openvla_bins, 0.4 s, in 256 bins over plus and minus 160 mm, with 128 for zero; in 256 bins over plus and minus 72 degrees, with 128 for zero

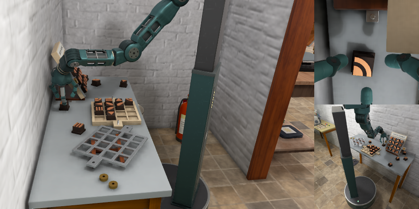R -443 -34 1387, -8 79 61, 95 25 -20, 60, tips 0 -39 152, 33 19 152, -33 19 153. Base. Camera 637, 9 -91 -41

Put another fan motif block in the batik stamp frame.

124 146 139 130 116 123 69 128 134 128 122 124 127 135 123 127 128 128 128
